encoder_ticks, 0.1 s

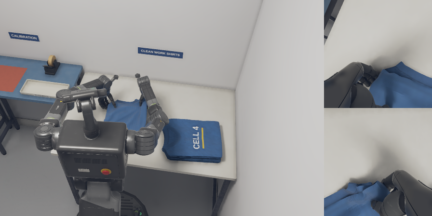R joints 55 13 -41 53 32 -94 83, 582 -169 842, -24 44 -87, 41 -76 -50, 5, tips 16 38 124, 20 58 125, 4 57 124, -13 54 122, -28 55 109. L joints 75 4 -95 42 79 -75 96, 568 33 832, -31 -44 -84, -48 -69 54, 55, tips 15 -12 125, 21 -82 125, 4 -82 126, -13 -83 122, -28 -85 109. Torso joints 349. Base. Camera -812 -291 2444, 65 -1 -76, 3 -100 4
2676,2193,1582,2646,2415,982,2994,5,16,38,124,20,58,125,4,57,124,-13,54,122,-28,55,109,2896,2095,969,2527,2949,1200,3137,55,15,-12,125,21,-82,125,4,-82,126,-13,-83,122,-28,-85,109,349,0,0,2048

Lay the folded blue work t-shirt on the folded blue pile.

2676,2193,1584,2642,2417,984,2991,0,19,66,110,20,43,118,5,51,121,-12,53,121,-28,55,109,2895,2091,968,2522,2947,1200,3141,55,15,-12,125,21,-82,126,4,-81,126,-13,-82,122,-28,-83,109,349,0,0,2048
